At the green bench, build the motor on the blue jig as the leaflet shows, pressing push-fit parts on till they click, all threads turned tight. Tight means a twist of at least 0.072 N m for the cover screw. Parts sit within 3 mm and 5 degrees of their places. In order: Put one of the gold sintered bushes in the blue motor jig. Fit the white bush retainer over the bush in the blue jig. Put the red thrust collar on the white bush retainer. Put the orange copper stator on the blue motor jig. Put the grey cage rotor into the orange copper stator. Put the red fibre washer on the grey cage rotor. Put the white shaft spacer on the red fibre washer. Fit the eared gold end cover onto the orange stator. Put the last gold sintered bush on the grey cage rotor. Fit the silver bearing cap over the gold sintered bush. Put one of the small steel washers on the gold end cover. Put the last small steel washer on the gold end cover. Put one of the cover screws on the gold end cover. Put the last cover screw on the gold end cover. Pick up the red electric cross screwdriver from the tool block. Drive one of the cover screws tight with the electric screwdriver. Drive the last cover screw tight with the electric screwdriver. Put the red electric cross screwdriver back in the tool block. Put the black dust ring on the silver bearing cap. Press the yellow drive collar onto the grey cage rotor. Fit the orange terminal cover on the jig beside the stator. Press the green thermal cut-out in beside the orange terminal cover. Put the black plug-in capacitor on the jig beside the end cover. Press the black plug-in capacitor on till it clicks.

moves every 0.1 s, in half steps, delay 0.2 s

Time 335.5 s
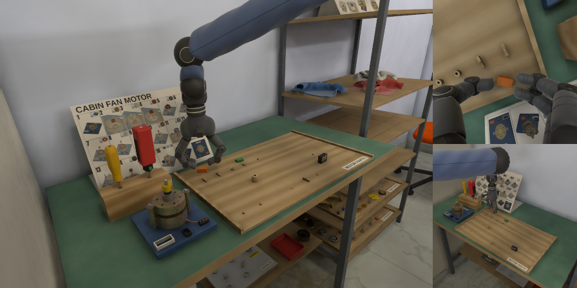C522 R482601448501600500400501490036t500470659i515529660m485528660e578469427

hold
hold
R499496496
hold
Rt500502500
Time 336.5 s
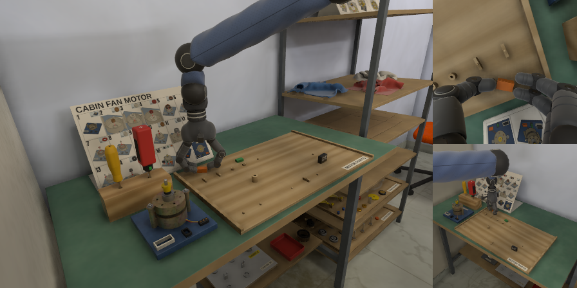C522 R482604448500600500400500490029t500474658i515525660m485526660e578471427

Rt500502500i500495500m500495500
Rt500498500i500495500m500500501
Ri500495500m500501500
Ri500495500
Ri500495500
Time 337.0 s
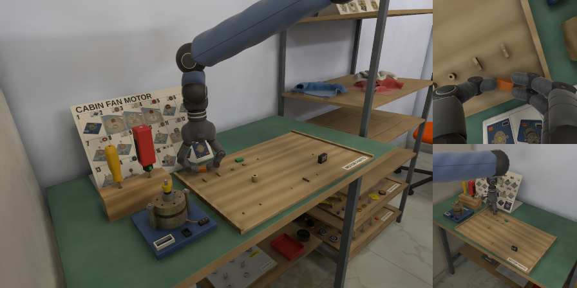C522 R482604448500600500400500490024t500474659i515519660m485523661e579471427

Ri500495500
Ri500495500
Ri500495500
Ri500495500
Rt500503500i500500499m500499500
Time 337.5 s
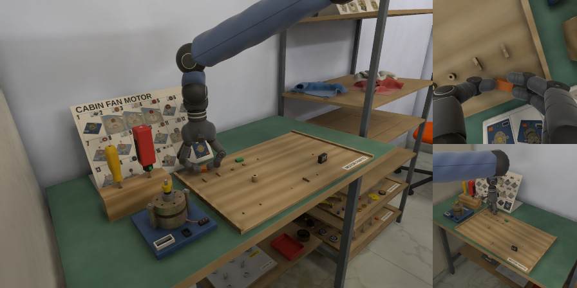C522 R482604448500600500400500490022t500473659i515511660m485524660e579471427

Rt500505499i500499499m500497499
Rt500507500i500498500m500495500
Rt500502500i500501501m500499500
Rt500503499i500499500m500497499
Rt500503498m500496498
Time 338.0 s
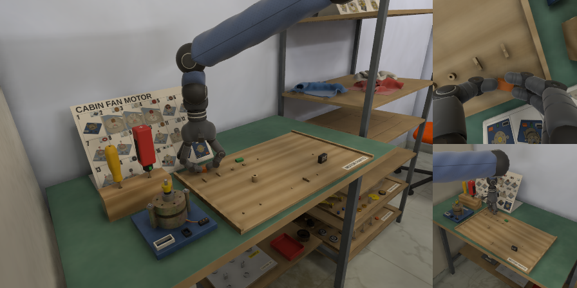C522 R482604448500600500400500490017t500476659i515508660m485524661e579471427

Ri500499499
Rt500505498i500498499m500495498
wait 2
R499484496
R499468491502498501500
R501452481502496501500
R504444465501492498500e504468506
R505438446499490497500e509460505
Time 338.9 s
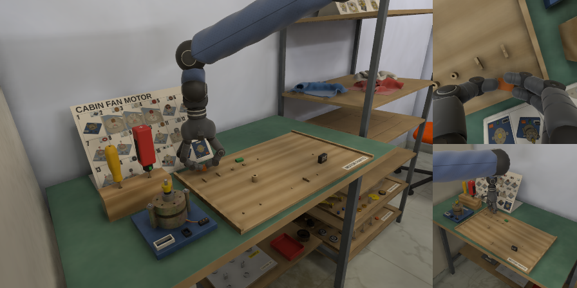C522 R482600447499600501401499489016t500477659i515507659m485524661e581468428

R505432429498488499500
R506432415500484500500
R507428407500480500500
R507430405499480497500
R507428405499478497500e487422500
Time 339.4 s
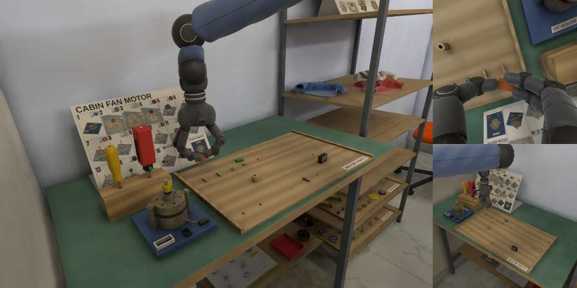C522 R483583430499600501403499478016t500477659i515507659m485524661e586457430

R506430402499476497500e481418495
R505428404499476497500e483420494
R509434401496476499500e479424488
R509442401496476499500e479440488
R511480395497476497500e474484490
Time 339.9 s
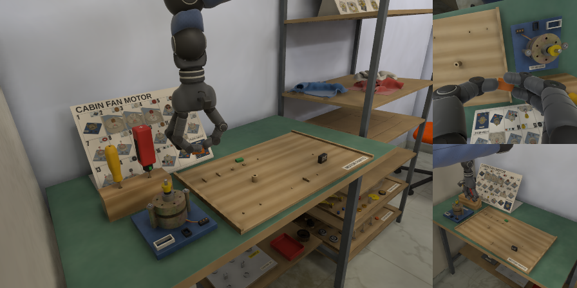C522 R485565405499600502409500458016t500477659i515507659m485524661e582436429

R507518400499478497500e465512491
R504562420499478497500e462542493
R500590447498480499500e465562491
R502604467498482499500e474570495
R502596482500486500500e484572498
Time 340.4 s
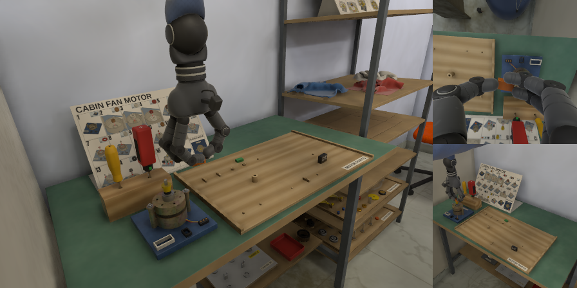C522 R487569382500600501420500440016t500477659i515507659m485524661e573440426

R502584490499490502500
R502572490499492502500e499572497
R500552494501494503500e501552498
R499536496
R499518496
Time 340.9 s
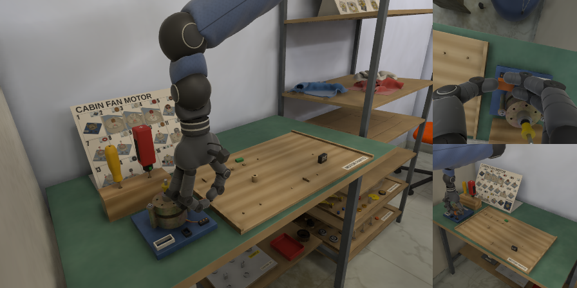C522 R487592378500600500427500431016t500477659i515507659m485524661e570457425

R499502497500500500500
hold
hold
R501504503502502501500
R502510507
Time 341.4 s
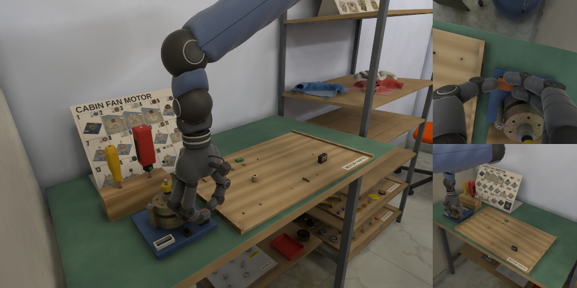C522 R487596378500600500428500431016t500477659i515507659m485524661e570459425

R501510504500502500500
R500508500
hold
hold
hold
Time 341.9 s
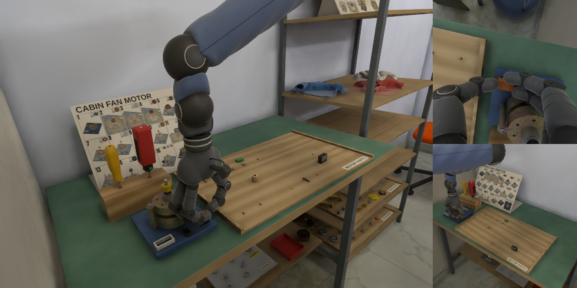C522 R487599379500600500427500432016t500477659i515507659m485524661e570461425

R499498496500502500500
R499500496
R499502497
R499502497
R499502496
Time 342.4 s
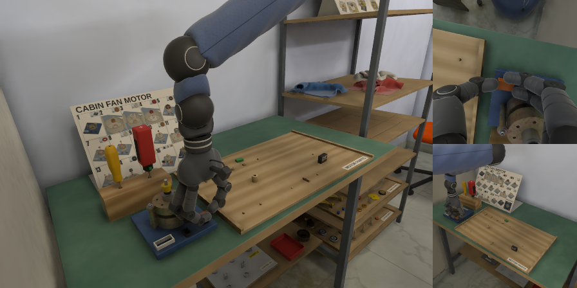C522 R487599379500600500426500432016t500477659i515507659m485524661e570461425

R501502496
R501504496
R501506498
hold
hold
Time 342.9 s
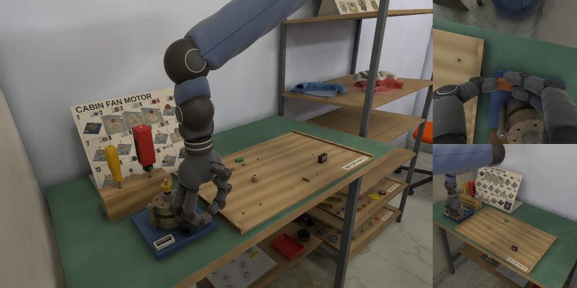C522 R487601379500600500426500432016t500477659i515507659m485524661e570462425

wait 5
R501500498t500505497i500498499m500492496
R501504498t500508496i500497498m500490495
R501506498i500497498
R499506497i500497499m500489496
R498504499
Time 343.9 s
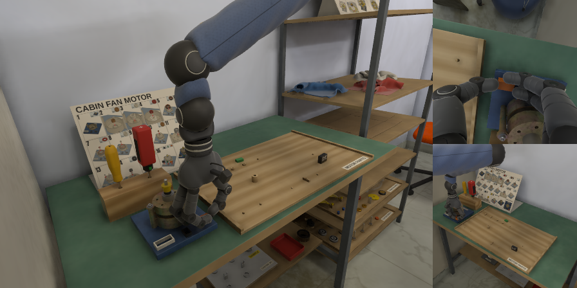C522 R487601379500600500426500432015t500478659i515505658m485525661e570463425

R498506499i500499500m500490496
R498508499
R498510499t500506498i500501501m500490497
R498512499m500490497
R499514497t500506498
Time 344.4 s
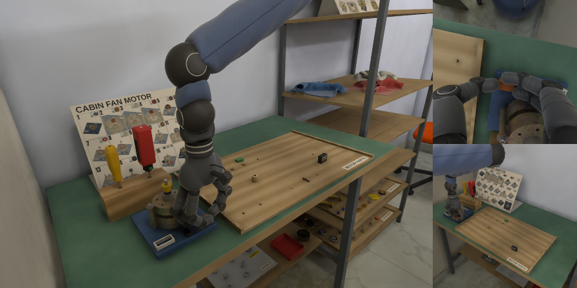C522 R487602379499600500426500432013t500478658i515503657m485525660e570463425

R499516497
Rt500508497
R500514500t500509496i500499499m500489497
Rt500510496i500498498m500488497
Rt500511496m500487497
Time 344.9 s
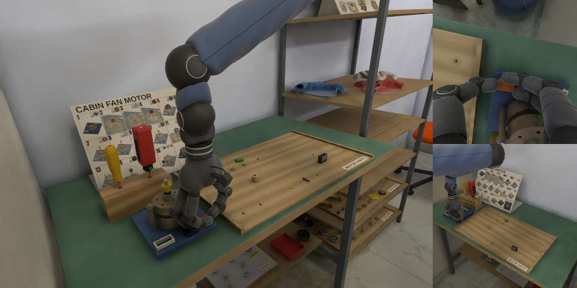C522 R487603379499600500426500432014t500478658i515503658m485525659e570464425

R499512497t500511495i500497498m500486496
Rt500509496i500498499m500489497
R499506497t500503499i500500501m500496499
R499500497t500499500i500502501m500500501
R499498497t500497500i500504501m500502500
Rt500496500i500505500m500504500
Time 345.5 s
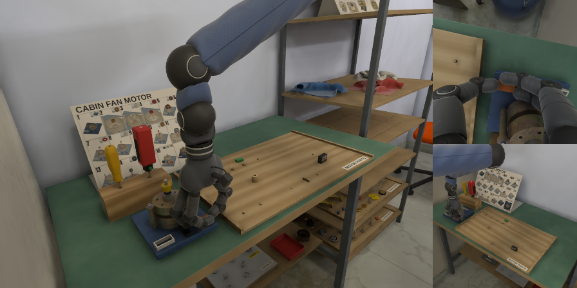C522 R487603379499600500426499432013t500478657i515501656m485526659e570464425

Rt500495500i500506500m500505500
Rt500495500i500517502m500507500
Rt500498501i500519503m500503501
Ri500516503m500499501
R499496497i500509502m500496501
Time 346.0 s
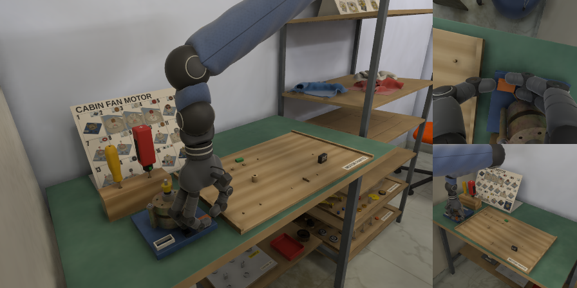C522 R487603379500600500426500432031t500472657i515517658m485533660e570464425

R499482497m500494500e499484502
R500464500t500507501i500496501m500496500
R501442504t500506500i500495500m500489499
R505428510t500504500i500495500m500489500
R509416529t500502500i500495500m500495500
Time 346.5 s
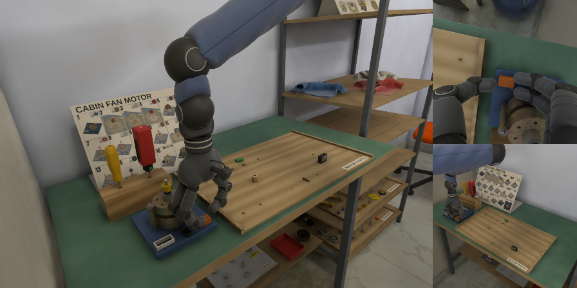C522 R487596380499600500426500432025t500477659i515522660m485526660e571459426

R516414549i500496500m500495500
R522424574t500502500e555440518
R528440591t500503500i500498500e558448515
R531462603501498498500t500502499i500497499m500498499e562464516
R532478605t500507496i500493497m500494497
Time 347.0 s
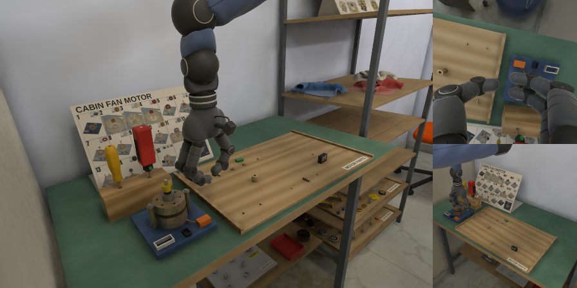C522 R492576396499600500426500432015t500480659i515517660m485517660e584443430

R532486612t500502498i500498499m500498499
R535502609t500500501i500502501m500501501
R534502610m500503502e546498508
R534504610500498500500e538496506
R534508610e530504505
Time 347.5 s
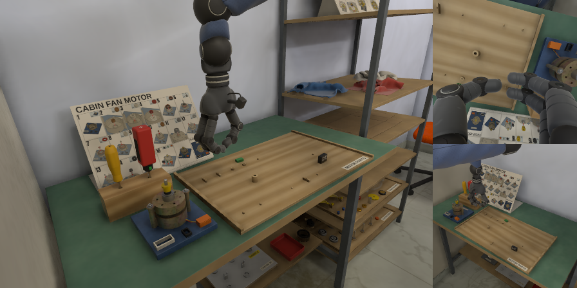C522 R502574426500600500427500432010t500483658i515515660m485515660e599440433

R533514608e524512504
R529524600e516518504
R529538589e508528503
R522544568
R513548545
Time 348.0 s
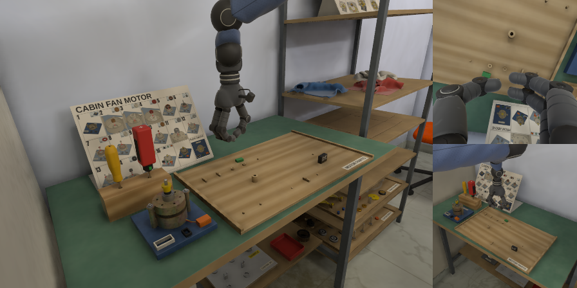C522 R511580454500600499428499431011t500482658i515516660m485516660e605443434

R506544524
R504534508
R501518498
hold
hold
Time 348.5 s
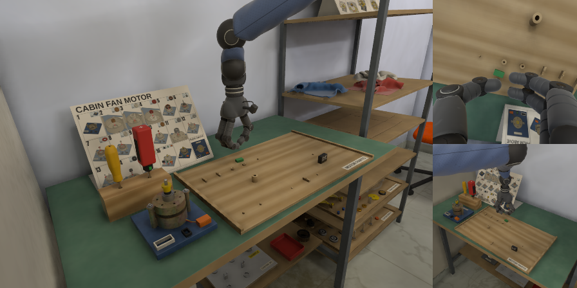C522 R513591461500600500428500431011t500482658i515516660m485516660e604450434

R499496497
hold
hold
hold
R499496496
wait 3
R499490497500494500500
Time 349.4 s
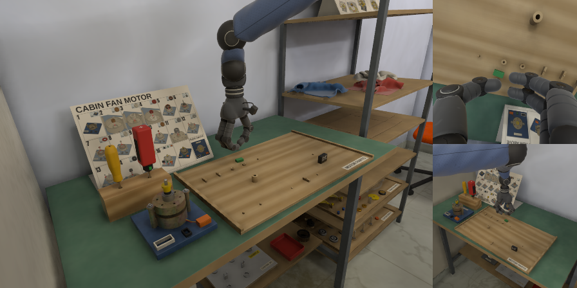C522 R513591461500600500428500431011t500482658i515516660m485516660e604450434

R501484498500486500500
R503484499500474500500
R504490501500464500500e491484501
R505494504502452501500e488482498
R507496505502444501500
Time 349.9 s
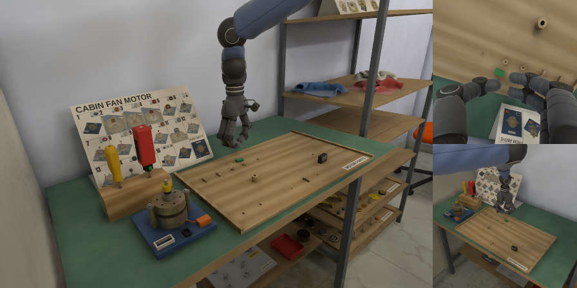C522 R513589462500600500441500419011t500482658i515516660m485516660e604446434

R508498503500438500500
R505496504500436500500e496504501
R508500503500434500500
R508500503500434500500e502512501
R508500503500434500500e506514502
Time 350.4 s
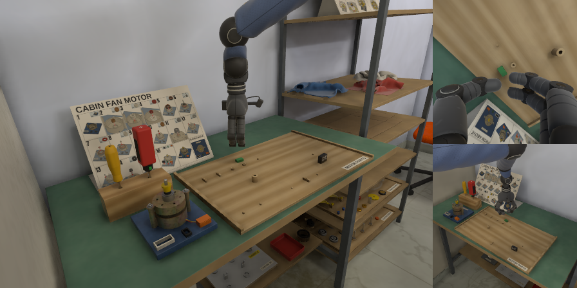C522 R515589463500600500489500401011t500482658i515516660m485516660e603443434

R509498503500436500500e498504499
R504494506502438501500e500504500
R504500501500442500500e504520501
R506500502500452500500
R506502502500460500500
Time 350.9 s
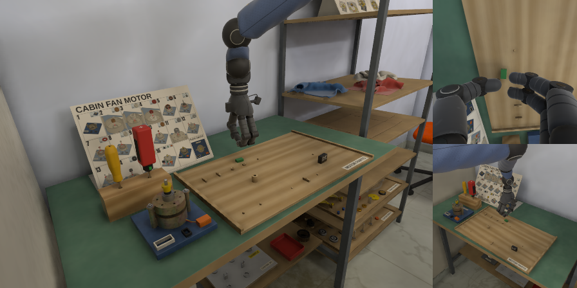C522 R517589465500600500551500414011t500482658i515516660m485516660e605445434

R503504499500470500500
R501504498500482500500e497516501
R501502498502490501500
hold
hold
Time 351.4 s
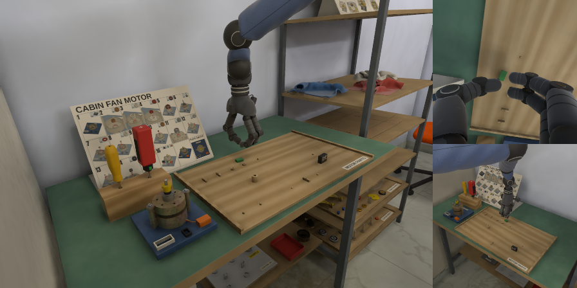C522 R518591466500600500571500429011t500482658i515516660m485516660e605445434

hold
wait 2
R502506501
R502516505498502499500
R504524506
R503528503500500500500
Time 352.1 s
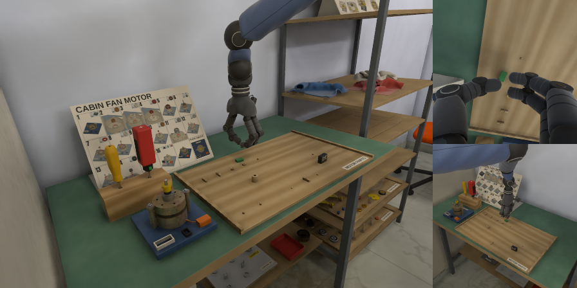C522 R518592467500600500571500429011t500482658i515516660m485516660e604446434

R502530501
R501524498
R499518497
R499512497
hold
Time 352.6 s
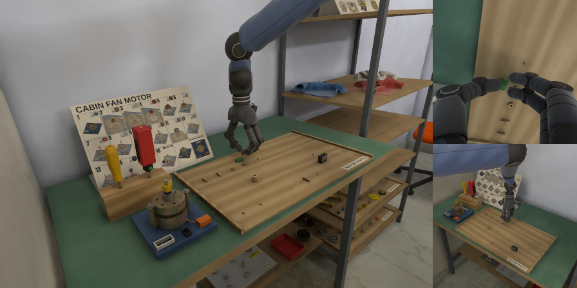C522 R519600468500600499570500429011t500482658i515516660m485516660e603452434

hold
hold
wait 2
R501496496
hold
hold
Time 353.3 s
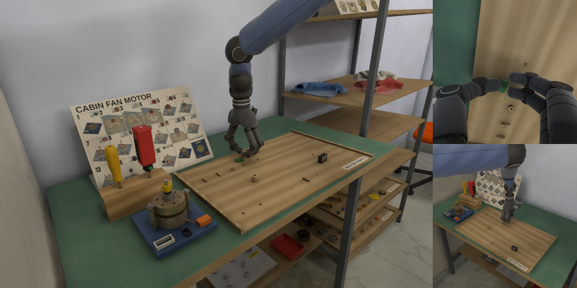C522 R518601468500600500570500429011t500482658i515516660m485516660e603452434

hold
R500496500t500502500i500499500m500499500
R499496502501498498500t500503499i500498499m500498499
Rt500506500i500495500m500495500
hold
Ri500496501m500496501
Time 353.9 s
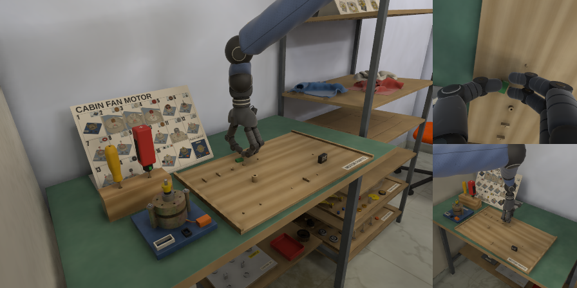C522 R519601468501600500571499430006t500485658i515514660m485514660e602452434

Rt500503500i500495500m500495500
Rt500504500i500495500m500495500
Rt500500499i500499499m500499499
Rt500502499i500498499m500498499
Rt500502499i500498499m500498499
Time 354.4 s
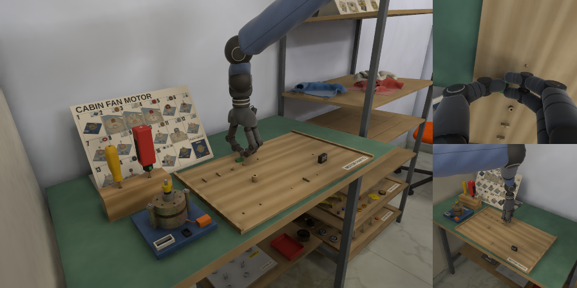C522 R519601468501600500571499430000t500490658i515508660m485508660e602452434

Rt500503499
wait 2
Rt500498500i500502500m500502500
Rt500494501i500506501m500506501
R499494497t500491501i500509501m500509501
Rt500492501i500508501m500508501
Ri500505500m500505500
hold
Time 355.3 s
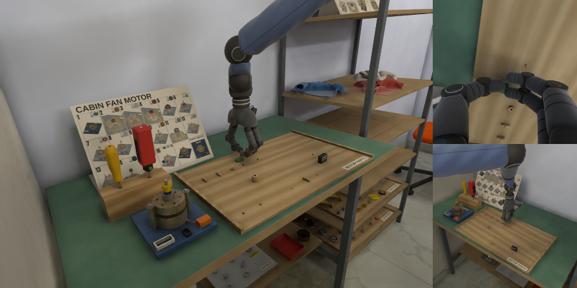C522 R518601468501600500571499430005t500485658i515513660m485513660e602452434

R499496496
R499484496
R501468498
R501452498
R499448496
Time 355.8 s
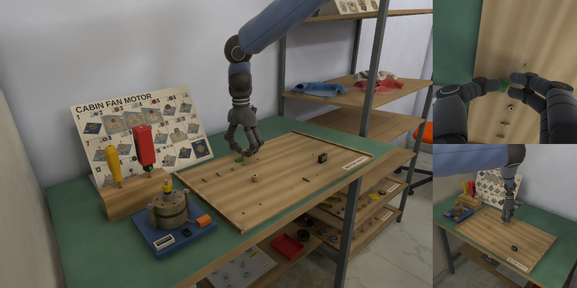C522 R518599468501600500571500430012t500482659i515516660m485516660e603450434

R499462496
R499484497500500500500
hold
hold
hold
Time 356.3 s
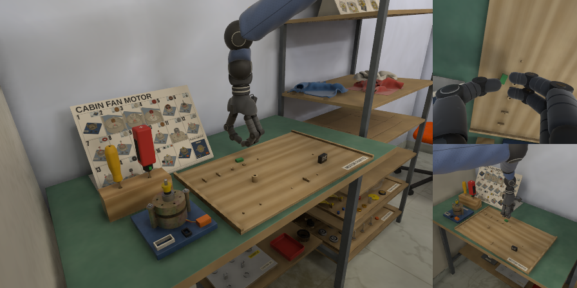C522 R519591468500600500571500430012t500482659i515516660m485516660e605446434

hold
R501506496
R501516496
R501526496e485518501
R501530498
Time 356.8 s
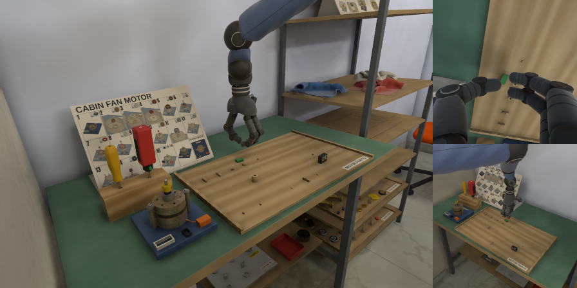C522 R519592468500600500571500430012t500482659i515516660m485516660e604447434

R501528498
R501524496
R501516496
R501510498
R499502497
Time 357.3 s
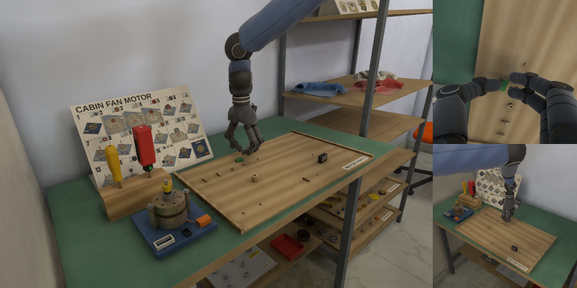C522 R519600468500600500571500430012t500482659i515516660m485516660e602451434

hold
hold
hold
R503498499500502500500t500502500i500499500m500499500
R504498501t500503499i500498499m500498499
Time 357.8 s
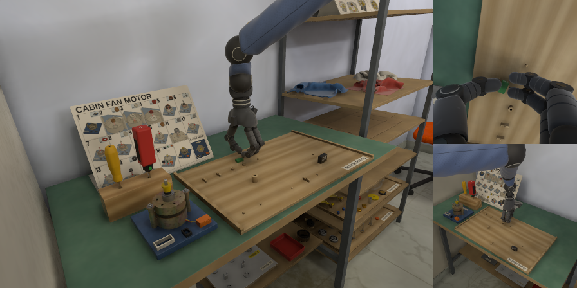C522 R519601468500600500571500430012t500482659i515516660m485516660e602452434

Rt500506500i500495500m500495500
Rm500495500
Ri500496500m500496500
Rt500503500i500495500m500495500
Rt500504500i500495500m500495500
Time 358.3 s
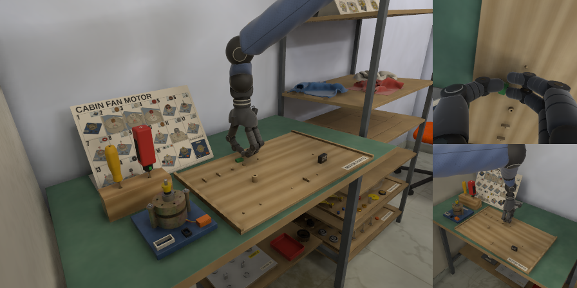C522 R519601469500600500570500429001t500488659i515512660m485511660e602452434

Rt500500499i500499500m500499500
Rt500502498i500498499m500498499
Rt500503498i500498499m500498499
Rt500503499
hold
hold
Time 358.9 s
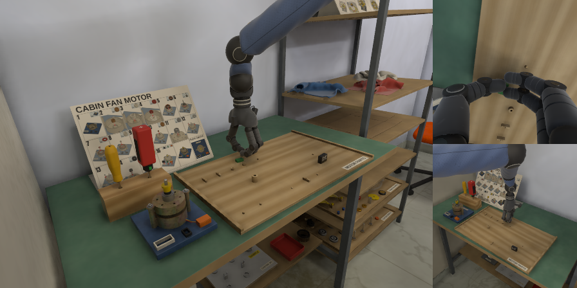C522 R519601469500600500570500429000t500492657i515507659m485507659e602452434

Rt500498500i500502500m500502500
Rt500494501i500506500m500506500
Rt500491502i500509501m500509501
Rt500492501m500508501
hold
Ri500502500
hold
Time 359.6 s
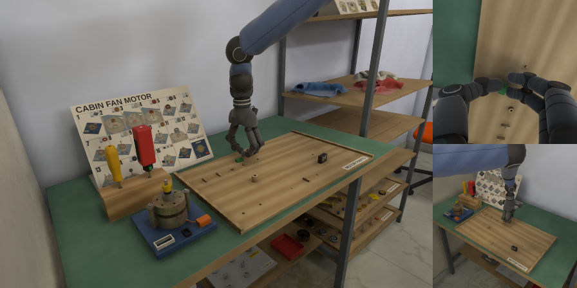C522 R519601469500600500570500429009t500483659i515515660m485515660e602452434

hold
hold
R498494495500512500500t500496500i500504500m500504500
R497494490502526501500
R495496490502532501500
R495496490500534500500
